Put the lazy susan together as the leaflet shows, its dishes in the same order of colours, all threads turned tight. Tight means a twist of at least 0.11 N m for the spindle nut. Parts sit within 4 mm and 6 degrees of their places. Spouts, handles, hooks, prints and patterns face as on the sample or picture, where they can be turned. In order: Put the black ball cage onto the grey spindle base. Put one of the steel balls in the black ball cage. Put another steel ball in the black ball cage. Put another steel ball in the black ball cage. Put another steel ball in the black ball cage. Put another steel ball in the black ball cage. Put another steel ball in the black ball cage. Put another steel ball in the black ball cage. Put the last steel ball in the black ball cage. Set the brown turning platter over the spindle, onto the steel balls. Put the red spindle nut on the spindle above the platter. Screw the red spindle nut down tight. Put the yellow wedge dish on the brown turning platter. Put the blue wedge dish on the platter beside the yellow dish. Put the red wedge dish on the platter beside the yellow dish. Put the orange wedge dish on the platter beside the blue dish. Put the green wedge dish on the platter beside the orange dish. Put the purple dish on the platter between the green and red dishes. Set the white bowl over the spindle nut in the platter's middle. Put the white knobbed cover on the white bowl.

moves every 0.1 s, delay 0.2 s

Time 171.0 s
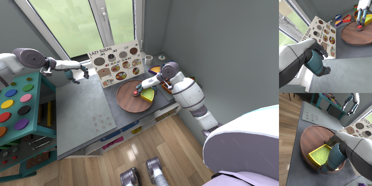C556 R513645348499600502400499505095t521500654i530615655m506616655e606635271 L401615358501600500441501420042t522473653i534411655m509410655e342534236 E478556

R500499500t500499500i500501500m500501500
R500498500
R500492500i500501500m500501500
R500487500i500499500
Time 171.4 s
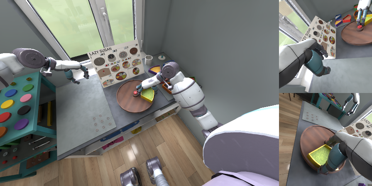C556 R513645348499600502400499505097t521498653i530616655m506616655e606635271 L401615357501600500441501420042t522473653i534411655m509410655e342534236 E478556

R500484500500501500500t500499500i500501500m500502500
R501485501500503500500t500495500i500505500m500506500
R505487507500509500500t500493500i500507500m500507500e496502501
R510490516500515500500t500495500i500506500
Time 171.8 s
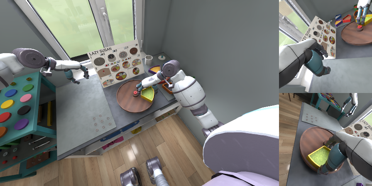C556 R513640348499600502400498505099t521498653i530617655m506618655e606634273 L401615358501600500441501420042t522473653i534411655m509410655e342534236 E478556

R518493529500517500500
R526495540500517500500
R531498546499516500500e501495511
R531501547500514500500e500495513
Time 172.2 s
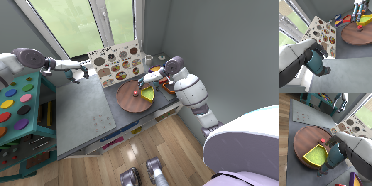C556 R517635354499600502403498523113t521491653i530624655m506624655e605634274 L402615357501600500441501420042t522473653i534411655m509410655e342534236 E478556

R531502548501511499500e501494515
R531504547501510499500e501492517
R531503548501509500500e501491518
R532505547500509500500e501490519
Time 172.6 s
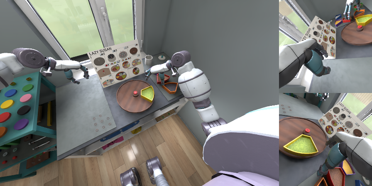C556 R530636373499600501409499542113t521491653i530625655m506624655e605632279 L402615357501600500441501420042t522473653i534411655m509410655e342534236 E478556

R532505547501508499500e500490520
R531506547501508499500
R531506547501508499500
R531505548501508500500
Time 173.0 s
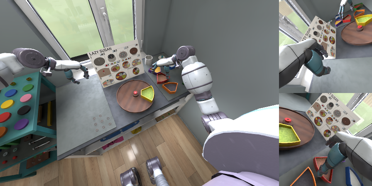C556 R543637393499600500415499553113t521491653i530625655m506624655e605628288 L401615357501600500441501419042t522473653i534411655m509410655e342534236 E478556

R531506547501508500500
R531506547501509499500
R531507547501510499500e492486525
R531507547501511499500e491486525
